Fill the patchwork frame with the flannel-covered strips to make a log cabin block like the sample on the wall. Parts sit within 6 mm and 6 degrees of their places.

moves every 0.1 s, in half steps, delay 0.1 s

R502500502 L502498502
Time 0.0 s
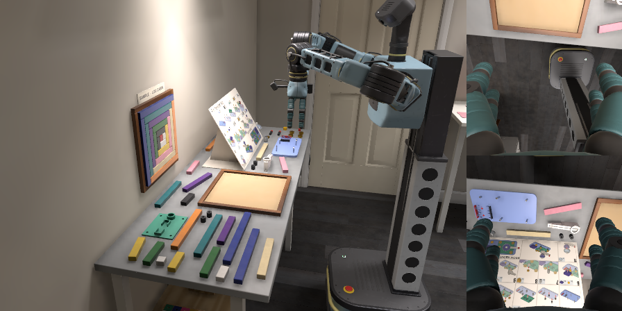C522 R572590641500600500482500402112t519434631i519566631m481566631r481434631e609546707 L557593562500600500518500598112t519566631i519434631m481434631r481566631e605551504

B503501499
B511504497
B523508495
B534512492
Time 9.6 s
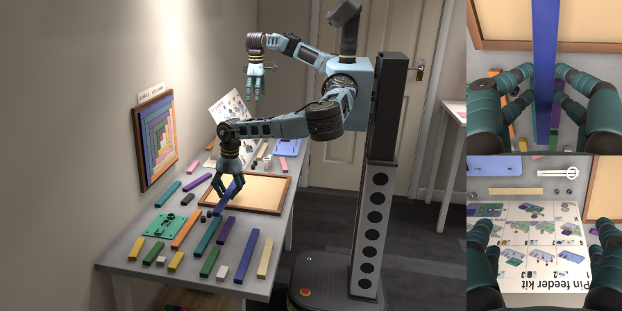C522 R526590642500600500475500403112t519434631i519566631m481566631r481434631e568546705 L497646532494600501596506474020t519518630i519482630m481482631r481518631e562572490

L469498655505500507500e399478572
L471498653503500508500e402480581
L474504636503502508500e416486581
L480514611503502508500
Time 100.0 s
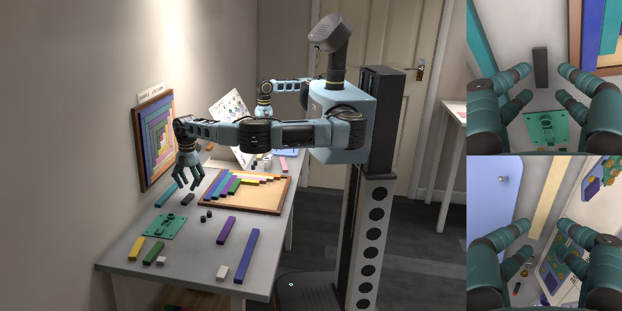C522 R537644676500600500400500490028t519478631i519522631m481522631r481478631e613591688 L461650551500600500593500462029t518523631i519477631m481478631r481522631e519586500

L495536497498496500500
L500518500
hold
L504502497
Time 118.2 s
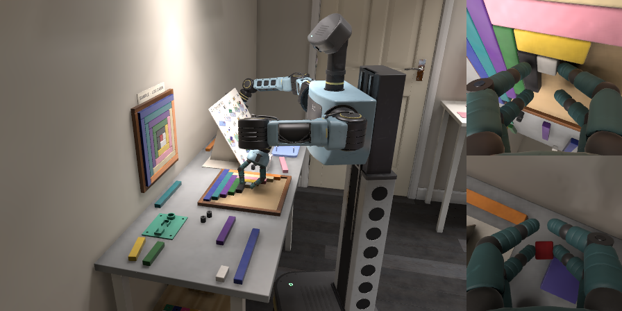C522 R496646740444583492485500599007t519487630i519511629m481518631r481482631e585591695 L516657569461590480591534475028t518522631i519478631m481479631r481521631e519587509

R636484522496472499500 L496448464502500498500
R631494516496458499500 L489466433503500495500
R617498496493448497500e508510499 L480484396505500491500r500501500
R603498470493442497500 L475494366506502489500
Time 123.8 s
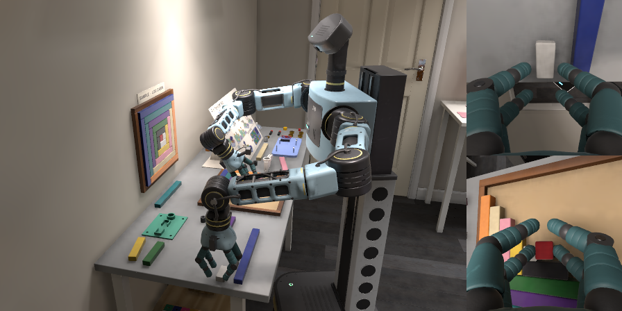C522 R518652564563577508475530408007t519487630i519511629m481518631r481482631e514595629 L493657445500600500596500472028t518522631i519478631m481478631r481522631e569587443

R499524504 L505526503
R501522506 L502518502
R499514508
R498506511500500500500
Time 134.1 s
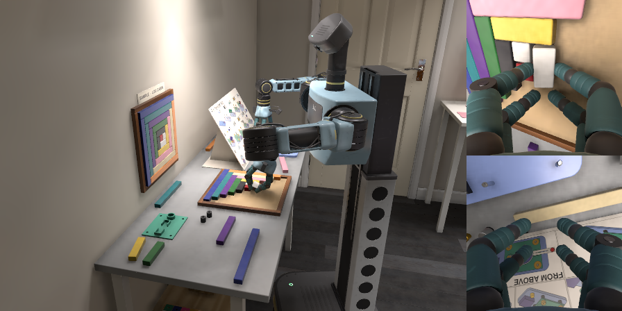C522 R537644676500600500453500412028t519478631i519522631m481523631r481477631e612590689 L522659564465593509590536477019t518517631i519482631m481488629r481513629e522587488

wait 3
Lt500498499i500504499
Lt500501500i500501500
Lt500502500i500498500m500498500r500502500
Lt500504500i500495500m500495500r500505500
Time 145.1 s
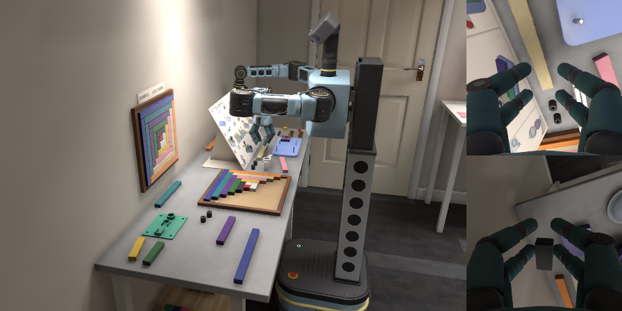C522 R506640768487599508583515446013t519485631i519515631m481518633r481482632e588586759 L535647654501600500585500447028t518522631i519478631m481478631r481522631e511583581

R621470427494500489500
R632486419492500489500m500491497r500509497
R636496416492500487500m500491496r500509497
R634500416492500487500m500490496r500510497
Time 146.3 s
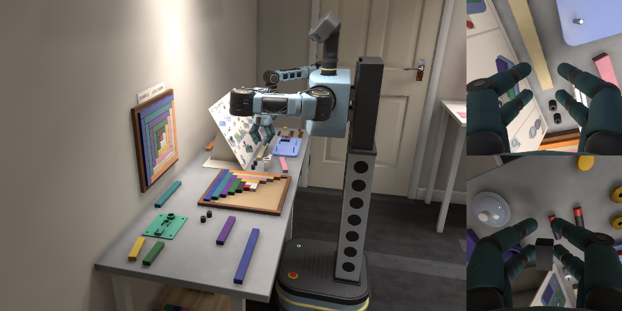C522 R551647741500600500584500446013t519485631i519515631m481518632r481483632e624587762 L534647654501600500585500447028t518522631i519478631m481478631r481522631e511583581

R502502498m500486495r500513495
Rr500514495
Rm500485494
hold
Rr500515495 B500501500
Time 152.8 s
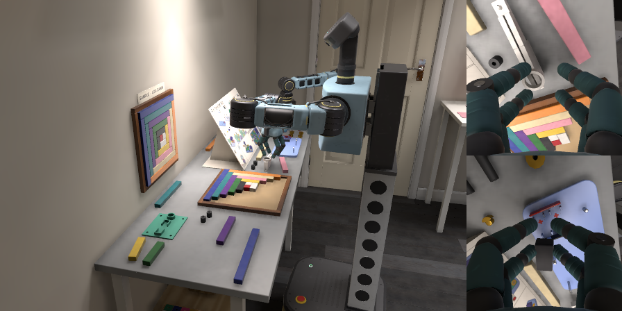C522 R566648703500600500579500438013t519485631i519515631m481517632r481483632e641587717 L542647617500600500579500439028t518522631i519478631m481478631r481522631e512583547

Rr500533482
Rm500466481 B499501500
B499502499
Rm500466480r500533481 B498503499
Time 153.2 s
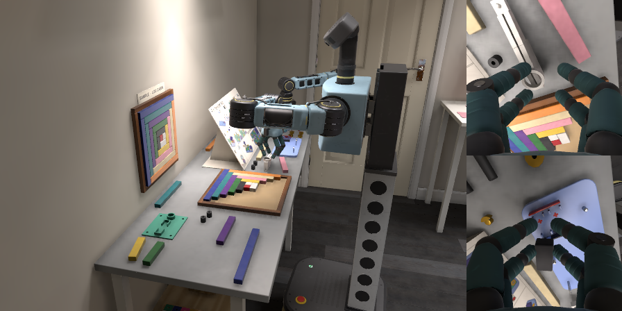C522 R566648702500600500579500438013t519485631i519515631m481517632r481483631e641587716 L542647617501600500579500439028t518522631i519478631m481478631r481522631e512583547

Rr500534481 B498505498
B497506498
Rm500465480 B497507498
B497507498
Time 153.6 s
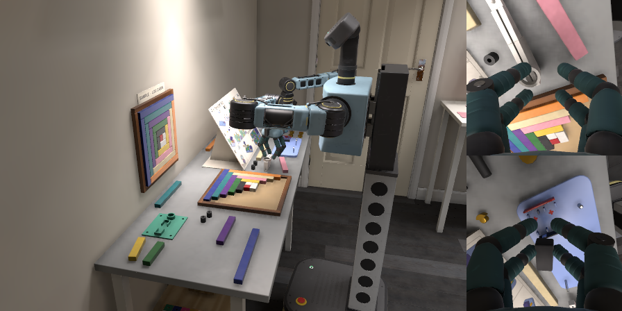C522 R567648700500600500578500438013t519485631i519515631m481517631r481483631e642587714 L542647615501600500579500438028t518522631i519478631m481478631r481522631e511583545

Rm500465479r500534480 B496508497
Rr500535480 B496509497
B496510497
Rm500464479 B496510497
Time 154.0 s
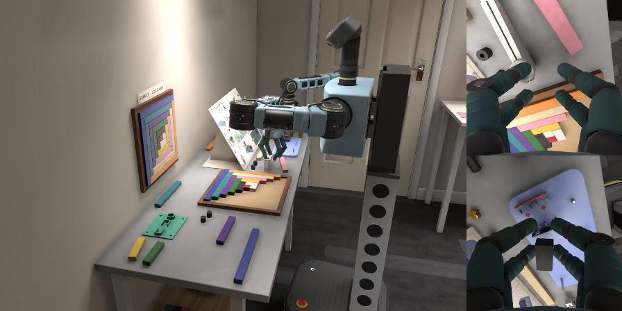C522 R568648697500600500578500437013t519485631i519515631m481517631r481483631e643587710 L542647612501600500578500438028t518522631i519478631m481478631r481522631e511583542

B496509497
Rm500464478r500535479 B496509497
Rr500536479 B496509497
B496509497
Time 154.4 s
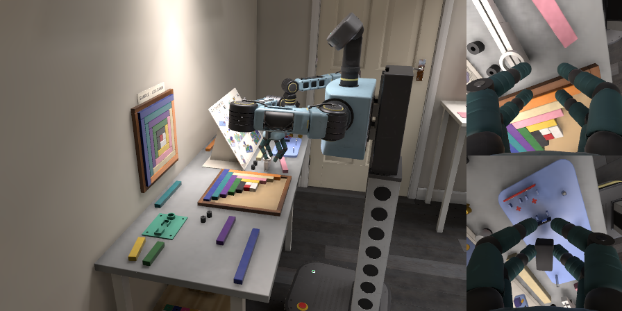C522 R569648693500600500577500436013t519485631i519515631m481517631r481483631e645587705 L543647608501600500578500437028t518522631i519478631m481478631r481522631e511583539

Rm500463478 B496508497
B497506498
Rr500536478 B498505498
Rm500463477r500537478 B498504498
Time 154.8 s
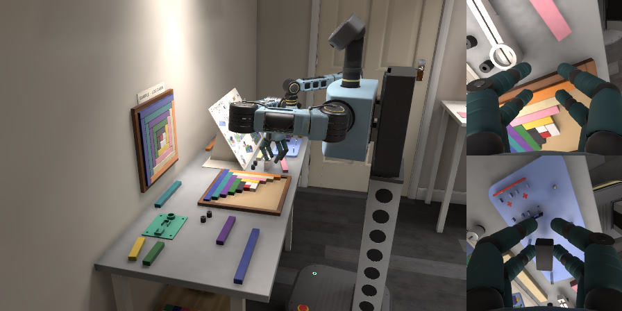C522 R570647689500600500577500436013t519485631i519515631m481517632r481483631e646587701 L543647605501600500577500437028t518522631i519478631m481478631r481522631e511583536

B498504499
hold
hold
B500501499
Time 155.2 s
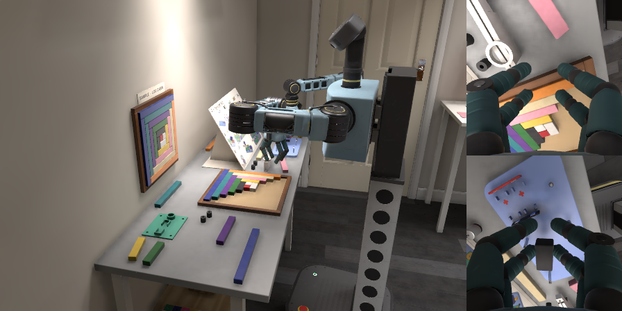C522 R571648688500600500576500436013t519485631i519515631m481517631r481483631e646587700 L543647603501600500577500436028t518522631i519478631m481478631r481522631e511583534

B499502499
B498503499
B498504499
B498506498
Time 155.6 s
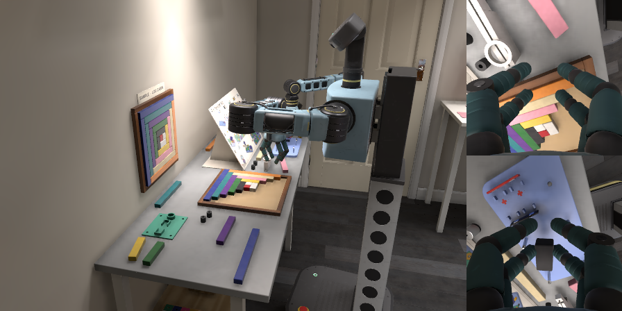C522 R571648687500600500576500435013t519485631i519515631m481517631r481483631e647587699 L543647603501600500577500436028t518522631i519478631m481478631r481522631e511583534

B497507497
B496508497
B496508497
B496509497
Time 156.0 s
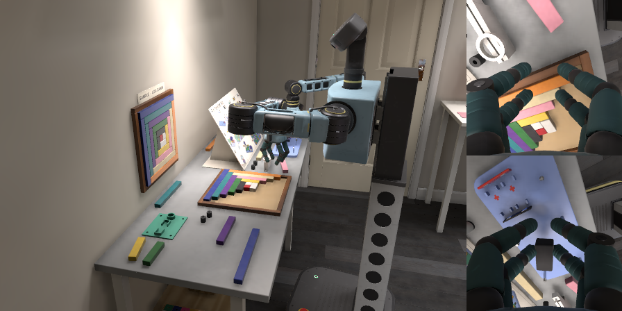C522 R572648684500600500576500435013t519485631i519515631m481517631r481483631e647587695 L544647600501600500576500436028t518522631i519478631m481478631r481522631e511583531

B496509497
B496509497
B496510497
B496510497
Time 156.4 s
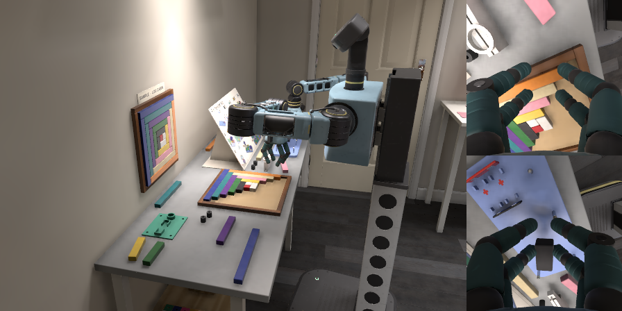C522 R573648680500600500575500434013t519485631i519515631m481517631r481483631e649587691 L544647596501600500576500435028t518522631i519478631m481478631r481522631e510583528

B496509497
B496508497
B496508497
B497508498
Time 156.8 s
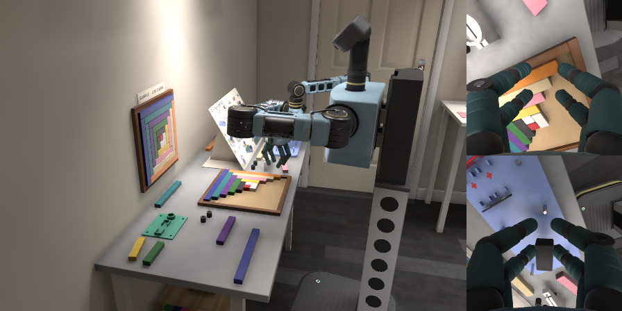C522 R574648676500600500575500433013t519485631i519515631m481517631r481483631e650587686 L544647593501600500575500434028t518522631i519478631m481478631r481522631e510583525

B497507498
B497506498
B498504498
B499503499
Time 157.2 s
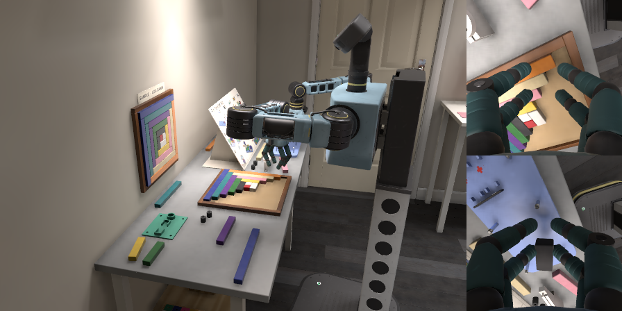C522 R575648674500600500574500433013t519485631i519515631m481517631r481483631e651587683 L544647590501600500575500434028t518522631i519478631m481478631r481522631e510583522

hold
hold
B499501500
B499503499
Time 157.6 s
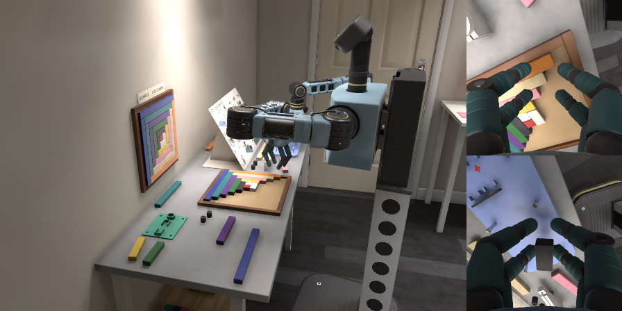C522 R575648673500600500574500433013t519485631i519515631m481517631r481483631e651587682 L544647590501600500575500434028t518522631i519478631m481478631r481522631e510583522

B498504498
B498505498
B497506498
B497507498
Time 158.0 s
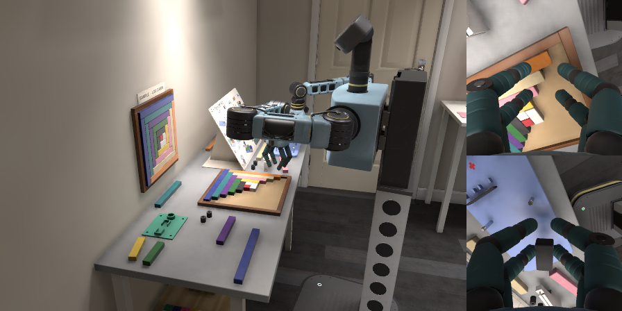C522 R575648671500600500574500432013t519485631i519515631m481517631r481483631e651587680 L545647588501600500574500433028t518522631i519478631m481478631r481522631e510583520

B496508498
B496509497
B496510497
B496510497
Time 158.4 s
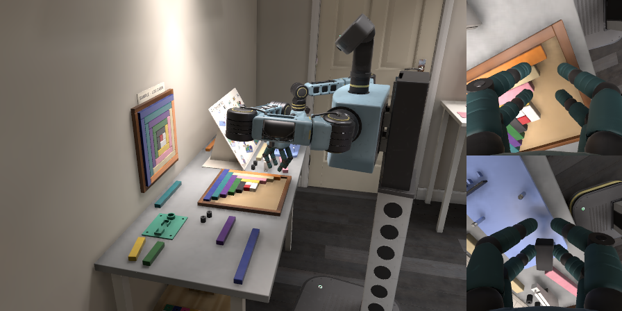C522 R576648668500600500573500432013t519485631i519515631m481517631r481483631e652587676 L545647585501600500574500433028t518522631i519478631m481478631r481522631e509583517

B496509497
B496509497
B496508497
B496508497
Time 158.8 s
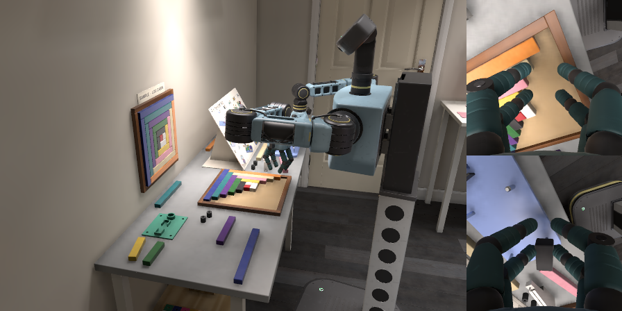C522 R577648664500600500573500431013t519485631i519515631m481517631r481483631e653587671 L545647581501600500573500432028t518522631i519478631m481478631r481522631e509583514

B497507498
B498506498
B498504498
hold
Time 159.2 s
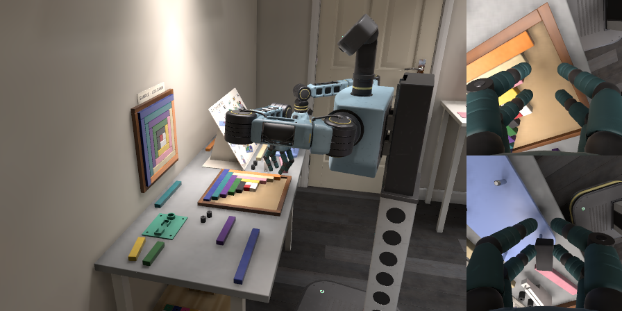C522 R578648661500600500572500431013t519485631i519515631m481517631r481483631e654587668 L545647578501600500573500431028t518522631i519478631m481478631r481522631e508583511

B499501500
hold
B499502500
B499503499
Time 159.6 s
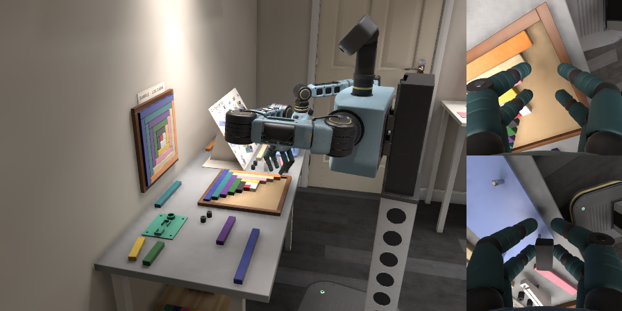C522 R578648660500600500572500431013t519485631i519515631m481517631r481483631e654587667 L545647578501600500573500431028t518522631i519478631m481478631r481522631e509583511

B498505498
B498506498
B497507498
B496508497
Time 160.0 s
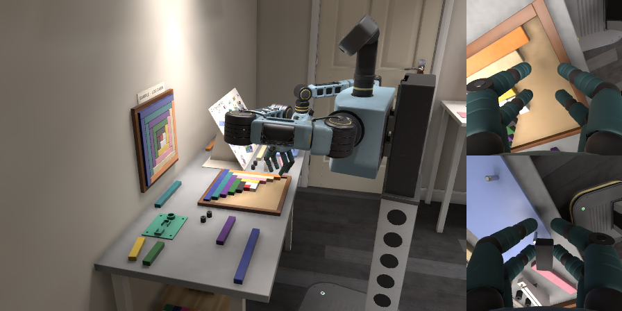C522 R578648658500600500572500430013t519485631i519515631m481517631r481483631e655587665 L545647576501600500572500431028t518522631i519478631m481478631r481522631e508583509

B496509497
B496509497
B496509497
B496509497
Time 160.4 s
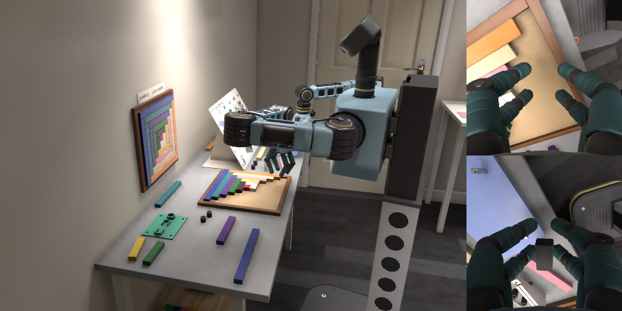C522 R579648654500600500571500430013t519485631i519515631m481517631r481483631e655587660 L545647572501600500572500430028t518522631i519478631m481478631r481522631e508583506

B496509497
B496509497
B496508497
B497507498
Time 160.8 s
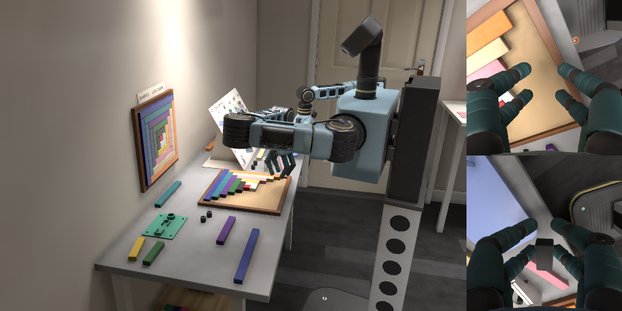C522 R580648650500600500570500429013t519485631i519515631m481517631r481483631e656587656 L545647569501600500571500430028t518522631i519478631m481478631r481522631e507583503

B497506498
B498505498
B499503499
B499502500
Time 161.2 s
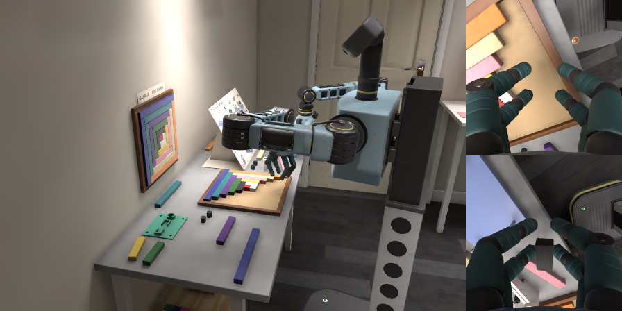C522 R581648648500600500570500429013t519485631i519515631m481517631r481483631e657587652 L546647566501600500571500429028t518522631i519478631m481478631r481522631e507583501

hold
B499501499
B499502499
B498504498
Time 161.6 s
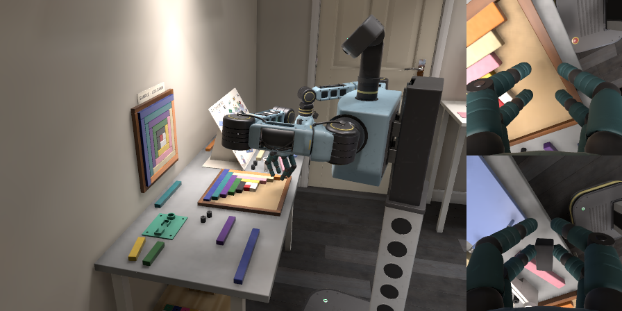C522 R581648648500600500570500428013t519485631i519515631m481517631r481483631e657587652 L546647566501600500571500429028t518522631i519478631m481478631r481522631e507583500

B498506498
B497507498
B497508498
B496508497
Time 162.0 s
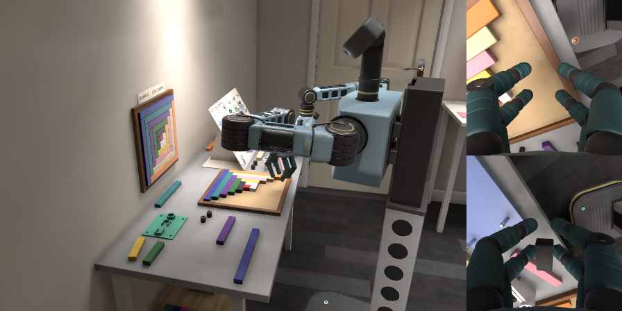C522 R581648645500600500570500428013t519485631i519515631m481517631r481483631e658587649 L545647563501600500570500429028t518522631i519478631m481478631r481522631e506583498

B496509497
B496509497
B496509497
B496509497
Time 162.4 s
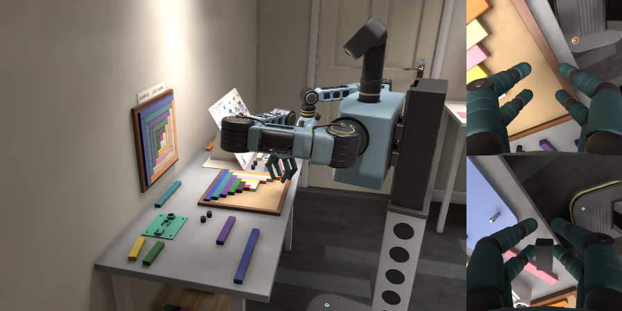C522 R582648641500600500569500427013t519485631i519515631m481517631r481483631e658587645 L546647560501600500570500428028t518522631i519478631m481478631r481522631e506583495

B496509497
B496509497
B496508497
B497506498
